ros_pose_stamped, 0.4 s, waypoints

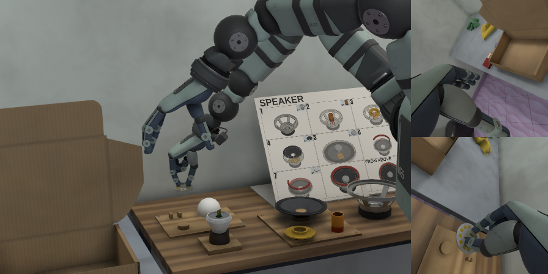R 554 -357 128, 1 0 -100, 100 -3 1, 2, tips 13 29 105, 14 50 106, 5 37 55, -9 34 50. L 525 66 337, 0 0 -100, -100 0 0, 81, tips 13 10 103, 18 -89 104, 3 -89 105, -11 -90 102. Base. Camera 438 1157 645, 4 -96 -26, -100 -3 -3
right_pose: {position: {x: 0.5539, y: -0.3573, z: 0.1283}, orientation: {x: 0.718, y: 0.696, z: 0.003, w: 0.001}}
right_gripper: {position: 0.0023}
right_thumb: {thumb_x: 0.0128, thumb_y: 0.0286, thumb_z: 0.1047}
right_index: {index_x: 0.0138, index_y: 0.0500, index_z: 0.1058}
right_middle: {middle_x: 0.0052, middle_y: 0.0371, middle_z: 0.0551}
right_ring: {ring_x: -0.0088, ring_y: 0.0340, ring_z: 0.0497}
left_pose: {position: {x: 0.5248, y: 0.0662, z: 0.3374}, orientation: {x: 0.707, y: -0.707, z: -0.001, w: 0.000}}
left_gripper: {position: 0.0806}
left_thumb: {thumb_x: 0.0126, thumb_y: 0.0103, thumb_z: 0.1033}
left_index: {index_x: 0.0177, index_y: -0.0890, index_z: 0.1043}
left_middle: {middle_x: 0.0034, middle_y: -0.0895, middle_z: 0.1053}
left_ring: {ring_x: -0.0106, ring_y: -0.0901, ring_z: 0.1021}
base: {forward: 0.0000, left: 0.0000, turn_left: 0.000}

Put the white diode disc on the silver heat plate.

right_pose: {position: {x: 0.5251, y: -0.3298, z: 0.1548}, orientation: {x: 0.800, y: 0.600, z: 0.003, w: 0.000}}
right_gripper: {position: 0.0000}
right_thumb: {thumb_x: 0.0137, thumb_y: 0.0390, thumb_z: 0.1017}
right_index: {index_x: 0.0151, index_y: 0.0397, index_z: 0.1025}
right_middle: {middle_x: 0.0053, middle_y: 0.0382, middle_z: 0.0521}
right_ring: {ring_x: -0.0088, ring_y: 0.0358, ring_z: 0.0474}
left_pose: {position: {x: 0.5252, y: 0.0668, z: 0.3371}, orientation: {x: 0.707, y: -0.707, z: 0.000, w: 0.000}}
